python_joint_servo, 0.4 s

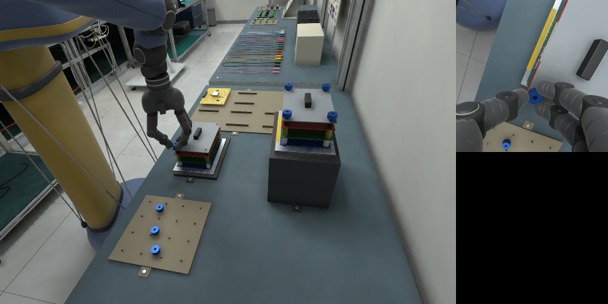R joints 76 72 -111 130 -66 -25 142, 436 -408 106, 0 -1 -100, 100 3 0, 7, tips 0 -15 176, 15 15 177, -15 13 178. Torso joints 897. Base. Camera 570 -1029 538, 3 78 -62, 99 -10 -7
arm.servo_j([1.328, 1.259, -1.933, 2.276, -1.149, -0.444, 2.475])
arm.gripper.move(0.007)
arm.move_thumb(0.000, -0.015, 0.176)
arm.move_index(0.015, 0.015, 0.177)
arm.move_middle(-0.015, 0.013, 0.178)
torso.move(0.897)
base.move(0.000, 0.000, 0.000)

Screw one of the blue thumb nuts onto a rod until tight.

arm.servo_j([1.332, 1.256, -1.934, 2.275, -1.154, -0.437, 2.848])
arm.gripper.move(0.014)
arm.move_thumb(0.000, -0.018, 0.177)
arm.move_index(0.015, 0.018, 0.178)
arm.move_middle(-0.015, 0.016, 0.178)
